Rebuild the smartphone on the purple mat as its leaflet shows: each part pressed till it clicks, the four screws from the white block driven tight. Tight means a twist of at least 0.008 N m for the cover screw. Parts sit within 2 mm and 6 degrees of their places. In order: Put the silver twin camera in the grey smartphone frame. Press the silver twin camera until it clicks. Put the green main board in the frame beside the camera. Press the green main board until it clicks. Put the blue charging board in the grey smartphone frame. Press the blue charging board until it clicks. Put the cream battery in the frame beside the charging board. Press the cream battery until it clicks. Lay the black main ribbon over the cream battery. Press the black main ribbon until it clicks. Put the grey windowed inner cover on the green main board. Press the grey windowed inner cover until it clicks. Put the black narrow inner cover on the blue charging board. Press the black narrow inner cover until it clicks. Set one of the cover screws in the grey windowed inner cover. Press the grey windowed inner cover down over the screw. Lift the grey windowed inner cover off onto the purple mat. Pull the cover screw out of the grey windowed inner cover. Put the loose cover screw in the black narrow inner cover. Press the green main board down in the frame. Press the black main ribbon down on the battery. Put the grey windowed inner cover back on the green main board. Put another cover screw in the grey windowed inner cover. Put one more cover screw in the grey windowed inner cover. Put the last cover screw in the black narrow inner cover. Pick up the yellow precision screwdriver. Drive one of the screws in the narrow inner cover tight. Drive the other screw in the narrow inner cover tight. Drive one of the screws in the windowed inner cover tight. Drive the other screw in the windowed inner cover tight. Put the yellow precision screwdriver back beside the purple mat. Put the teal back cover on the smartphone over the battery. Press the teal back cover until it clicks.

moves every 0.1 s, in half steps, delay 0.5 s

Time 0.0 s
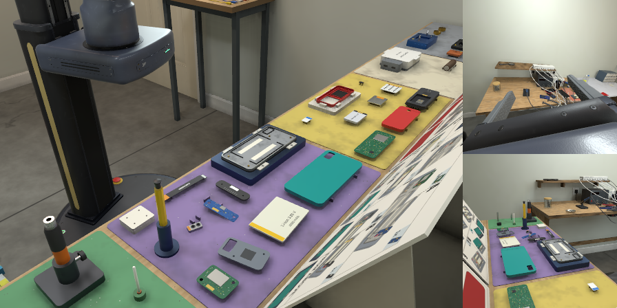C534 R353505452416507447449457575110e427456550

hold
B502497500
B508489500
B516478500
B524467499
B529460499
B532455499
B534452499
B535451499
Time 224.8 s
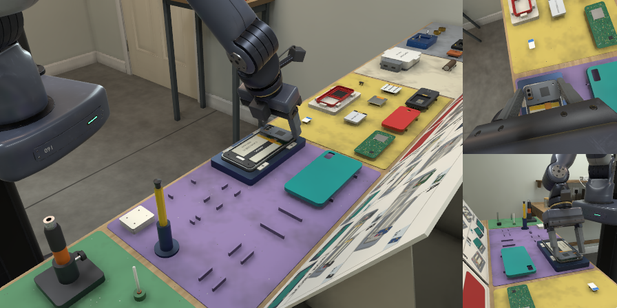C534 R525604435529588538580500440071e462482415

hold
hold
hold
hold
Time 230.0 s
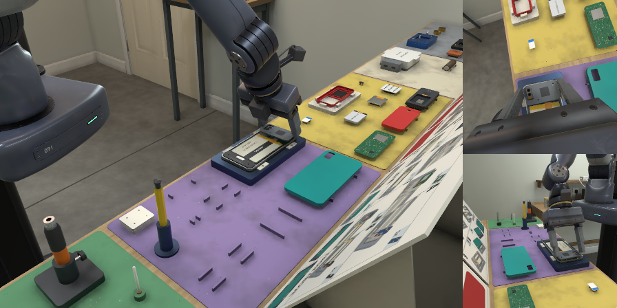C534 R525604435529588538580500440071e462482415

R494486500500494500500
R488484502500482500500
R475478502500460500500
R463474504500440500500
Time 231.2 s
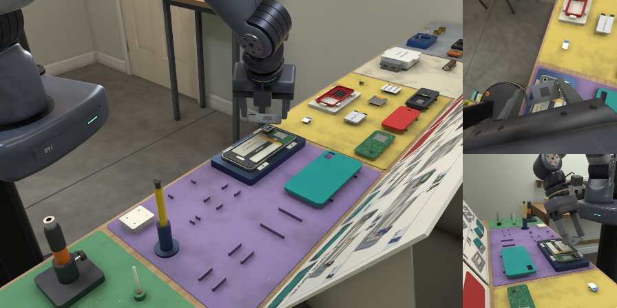C534 R515595435503588548600500495071e459479412

R465496457498412501500
R468498454498412501500
R475500451500414500500
R478502446500412500500
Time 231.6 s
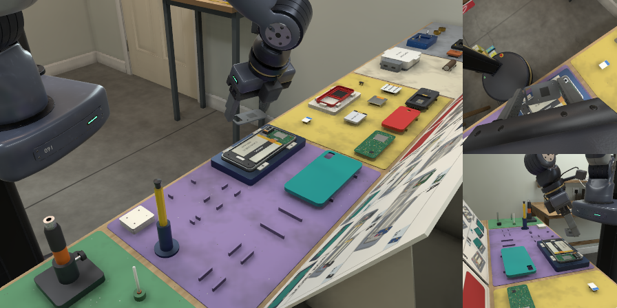C534 R506592430473588539581499558071e461482412

R482504445498414501500
R484506446498414501500
R491510446499414498500
R496514444499412498500
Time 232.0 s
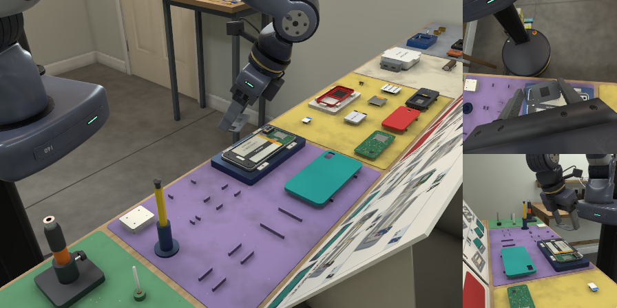C534 R499591420454588513527500596071e463483415

R500514443500412500500
R505516444500412500500
R510518448499414498500
R515522449499412498500
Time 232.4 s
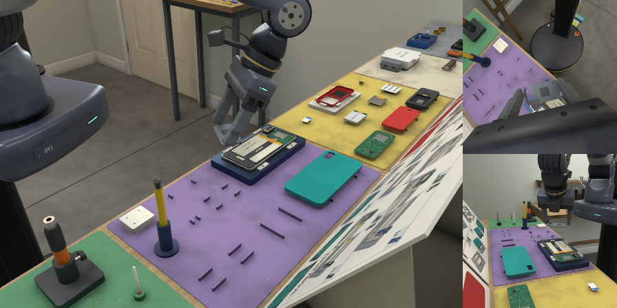C534 R495592408455587482462499593071e461481418

R518522454499414498500
R523522456502414499500
R529524461502412499500
R531526467501416497500
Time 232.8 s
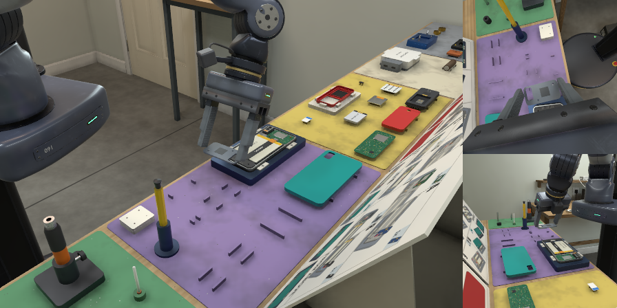C534 R495596396476588458413499549071e458478419

R533526472501422497500
R531526479499434498500
R521522487500454500500
R511514494502474499500
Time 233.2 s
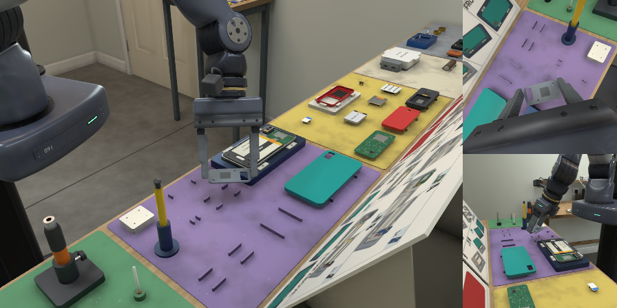C534 R500601385507588452401499484071e455475415

R506506498502488499500
hold
R497498499
hold
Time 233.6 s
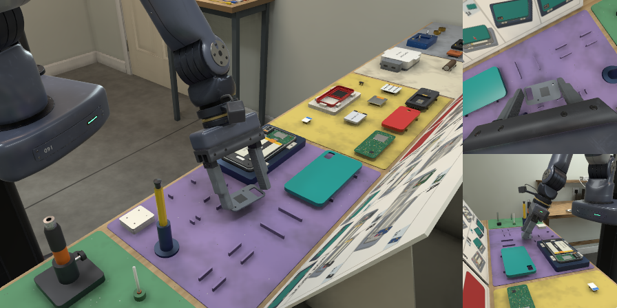C534 R507607379532588464427499432071e456478406

hold
hold
hold
hold
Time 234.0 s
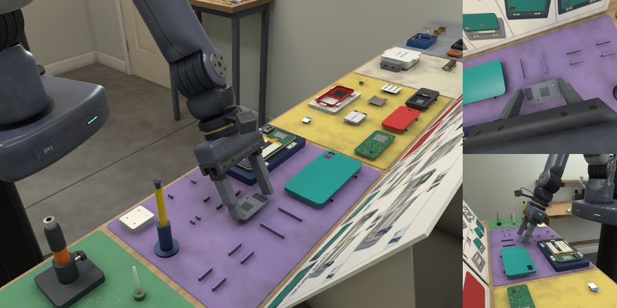C534 R509609378536588469436499423071e457479403

hold
hold
hold
hold
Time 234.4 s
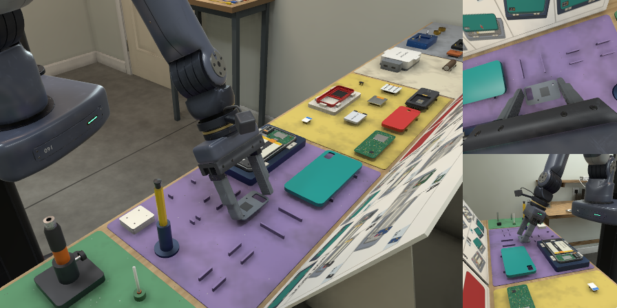C534 R509609378536588469436500423071e457479403

hold
hold
hold
hold
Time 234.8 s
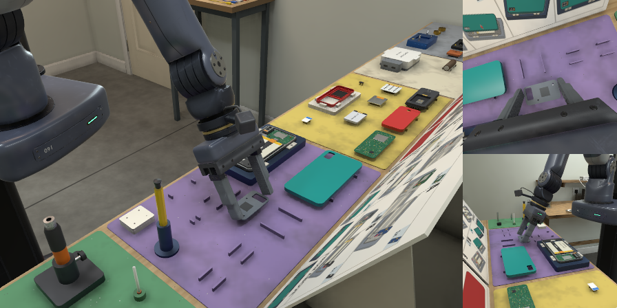C534 R509609378536588469436500423071e457479403

hold
hold
hold
hold
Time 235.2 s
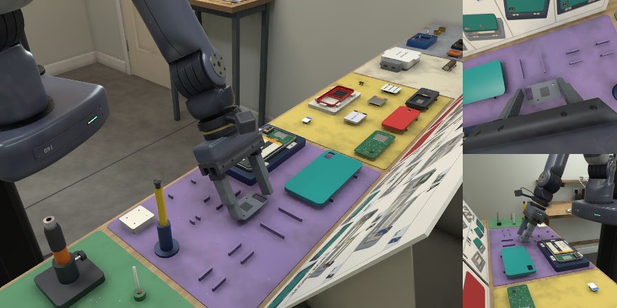C534 R509609378536588469436500423071e457479403

hold
hold
hold
hold
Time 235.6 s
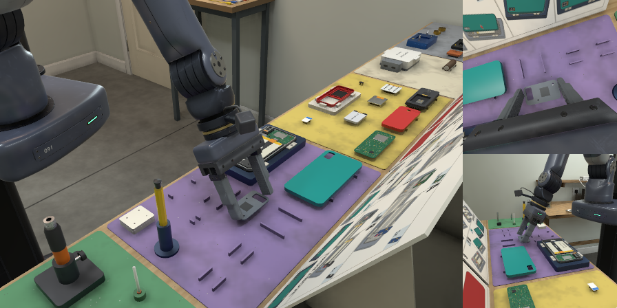C534 R509609378536588469436500423071e457479403

hold
hold
hold
hold
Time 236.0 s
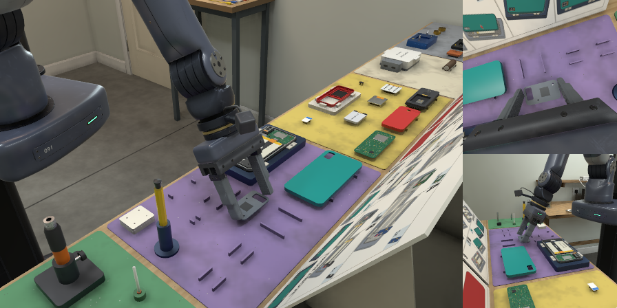C534 R509609378536588469436500423071e457479403

hold
hold
hold
hold
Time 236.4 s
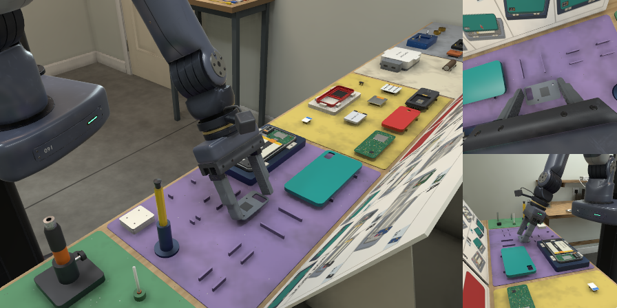C534 R509609378536588469436500423071e457479403

hold
hold
hold
hold
